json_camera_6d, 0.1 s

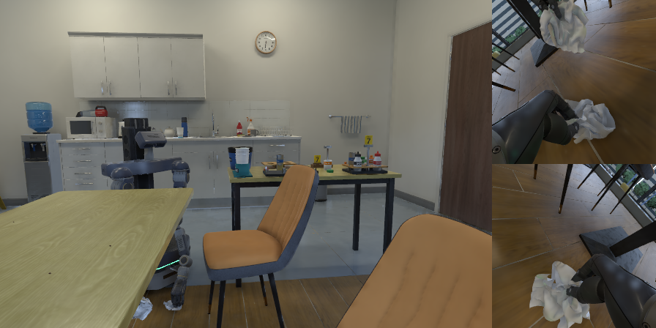R -540 689 1395, -3 97 24, 60 21 -77, 0, tips 15 40 126, 20 52 126, 4 50 126, -13 47 122, -27 49 110. L -408 808 1620, -7 99 14, 13 -13 98, 0, tips 12 -43 122, 17 -54 126, 4 -54 123, -12 -50 121, -28 -52 109. Base. Camera 1022, -1 -99 -13
{"right": {"position": [-0.540, 0.689, 1.395], "rotation": [0.801, -0.121, 0.586, 0.597, 0.209, -0.774], "gripper": 0.000, "thumb": [0.015, 0.040, 0.126], "index": [0.020, 0.052, 0.126], "middle": [0.004, 0.050, 0.126], "ring": [-0.013, 0.047, 0.122], "little": [-0.027, 0.049, 0.110]}, "left": {"position": [-0.408, 0.808, 1.620], "rotation": [-0.990, -0.084, 0.117, 0.127, -0.129, 0.983], "gripper": 0.000, "thumb": [0.012, -0.043, 0.122], "index": [0.017, -0.054, 0.126], "middle": [0.004, -0.054, 0.123], "ring": [-0.012, -0.050, 0.121], "little": [-0.028, -0.052, 0.109]}, "base": [0.000, 0.000, 0.000]}

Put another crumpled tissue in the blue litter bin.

{"right": {"position": [-0.540, 0.689, 1.395], "rotation": [0.802, -0.121, 0.586, 0.597, 0.208, -0.775], "gripper": 0.000, "thumb": [0.019, 0.072, 0.111], "index": [0.019, 0.033, 0.118], "middle": [0.005, 0.041, 0.121], "ring": [-0.013, 0.047, 0.122], "little": [-0.027, 0.049, 0.110]}, "left": {"position": [-0.408, 0.787, 1.617], "rotation": [-0.989, -0.084, 0.117, 0.128, -0.130, 0.983], "gripper": 0.000, "thumb": [0.018, -0.063, 0.112], "index": [0.020, -0.036, 0.119], "middle": [0.005, -0.050, 0.122], "ring": [-0.012, -0.049, 0.121], "little": [-0.028, -0.051, 0.109]}, "base": [0.000, 0.000, 0.000]}
